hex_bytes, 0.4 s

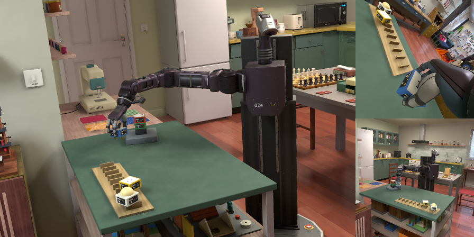R -297 544 1800, -4 100 0, -58 -2 -81, 30, tips 11 6 105, 18 71 106, 6 28 66, -11 71 103, -17 32 45. Base. Camera 667, -2 27 96, 100 8 0

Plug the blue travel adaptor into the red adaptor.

6AB54672B82A849BB7CF2800800800800800800800800800800800800800800800800800800
